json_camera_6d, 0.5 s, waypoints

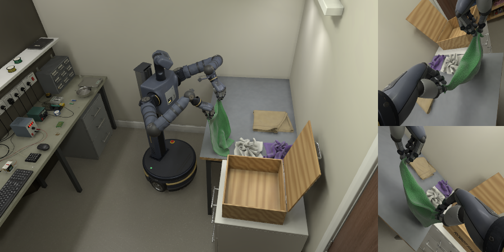R 135 -68 1902, 15 76 63, 99 -16 -5, 1, tips 15 37 125, 22 52 126, 8 55 127, -13 47 121, -27 49 110. L 220 -198 2040, 15 76 63, -59 -44 68, 0, tips 15 -42 125, 23 -56 126, 3 -52 126, -13 -47 122, -28 -49 110. Base. Camera 1517, -7 -74 -67
{"right": {"position": [0.135, -0.068, 1.902], "rotation": [-0.067, -0.628, 0.775, 0.986, -0.162, -0.046], "gripper": 0.001, "thumb": [0.015, 0.037, 0.125], "index": [0.022, 0.052, 0.126], "middle": [0.008, 0.055, 0.127], "ring": [-0.013, 0.047, 0.121], "little": [-0.027, 0.049, 0.110]}, "left": {"position": [0.220, -0.198, 2.040], "rotation": [-0.791, 0.475, -0.386, -0.592, -0.436, 0.677], "gripper": 0.000, "thumb": [0.015, -0.042, 0.125], "index": [0.023, -0.056, 0.126], "middle": [0.003, -0.052, 0.126], "ring": [-0.013, -0.047, 0.122], "little": [-0.028, -0.049, 0.110]}, "base": [0.000, 0.000, 0.000]}

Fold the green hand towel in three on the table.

{"right": {"position": [0.141, -0.145, 1.878], "rotation": [-0.005, -0.599, 0.800, 0.975, -0.180, -0.129], "gripper": 0.000, "thumb": [0.021, 0.078, 0.103], "index": [0.018, 0.026, 0.114], "middle": [0.005, 0.041, 0.120], "ring": [-0.013, 0.047, 0.121], "little": [-0.027, 0.049, 0.110]}, "left": {"position": [0.235, -0.274, 2.012], "rotation": [-0.807, 0.486, -0.336, -0.547, -0.400, 0.736], "gripper": 0.000, "thumb": [0.021, -0.080, 0.103], "index": [0.019, -0.035, 0.116], "middle": [0.005, -0.038, 0.119], "ring": [-0.013, -0.048, 0.122], "little": [-0.028, -0.049, 0.110]}, "base": [0.000, 0.000, 0.000]}
